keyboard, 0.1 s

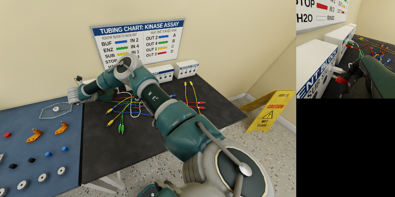R -231 496 505, 7 86 51, 92 -25 30, 2, tips 18 35 106, 18 57 108, 7 46 63, -10 43 56, -22 42 51. Base. Head -41 46. Camera 533, 0 72 69, 100 0 0

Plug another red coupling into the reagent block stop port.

> x2
